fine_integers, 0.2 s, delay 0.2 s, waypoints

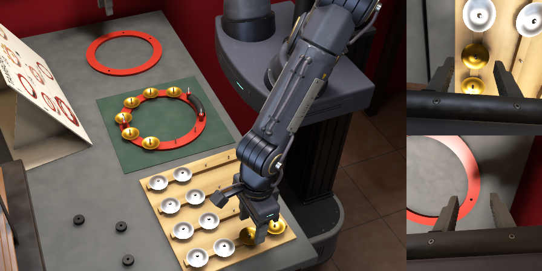R 430 -401 911, 0 0 -100, 21 -98 0, 44. L 343 481 861, 0 0 -100, 5 -100 0, 56. Camera 681 1041 1766, -27 -66 -70, -93 37 0
43038,-40116,91131,31209,3357,34,4425,34298,48114,86121,-31363,-811,-11,5642

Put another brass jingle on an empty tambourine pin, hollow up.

43040,-40145,91121,31215,3354,35,4424,34311,47980,86111,-31350,-805,-14,5642
